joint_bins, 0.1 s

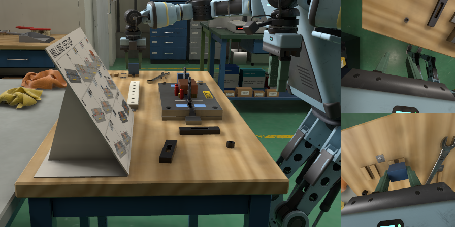R joints 104 49 -86 57 -94 84 -77, 601 -467 45, 0 0 -100, -100 7 0, 44. L joints 128 95 -94 137 97 -98 42, 301 404 162, 0 0 -100, 0 -100 0, 44. Torso joints 432. Base. Camera 678 1296 375, -13 -95 -30, -99 13 2

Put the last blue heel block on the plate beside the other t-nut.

129 129 128 129 128 130 129 78 128 128 128 128 128 128 128 103 128 128 128 128
